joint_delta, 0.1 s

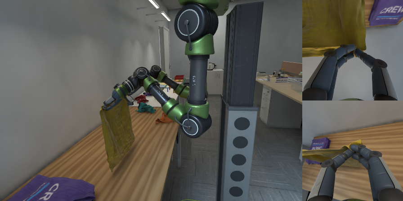R joints 11 -10 134 63 -83 76, 515 -150 1165, 76 24 -61, 12 -96 -23, 0, tips 0 -6 144, 12 3 146, -12 3 146. L joints -28 -6 134 -60 -92 -76, 516 154 1166, 76 0 -66, 11 99 13, 0, tips 0 12 144, 12 -2 146, -12 -2 146. Torso joints 759. Base. Camera 86 885 1411, 25 -93 -27, -97 -24 -6

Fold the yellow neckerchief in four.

R482531428480528489500t500522487i500483491m500483491 L529528426523528520501t500479490i500515491m500516491 B500500500
